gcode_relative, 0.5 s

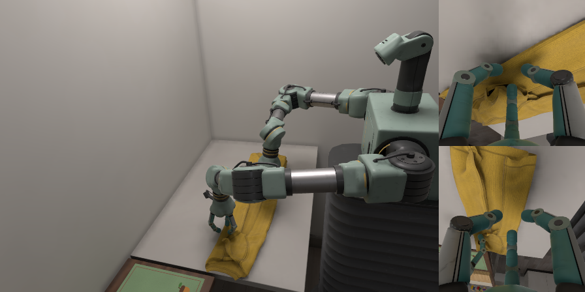R 433 -62 120, 9 15 -99, -90 43 -2, 33, tips 0 -25 147, 21 12 147, -21 12 147. L 565 96 36, 0 0 -100, 0 -100 0, 32, tips 0 24 147, 21 -12 147, -21 -12 146. Base. Camera 242 904 871, 31 -82 -48, -95 -31 -10

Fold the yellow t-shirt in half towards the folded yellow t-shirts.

T1 G91 G1 X0.0 Y0.0 Z0.0 A0.0 B0.0 C0.0 S32.6
T2 G91 G1 X8.8 Y18.2 Z38.0 A-0.3 B4.2 C-7.1 S32.3
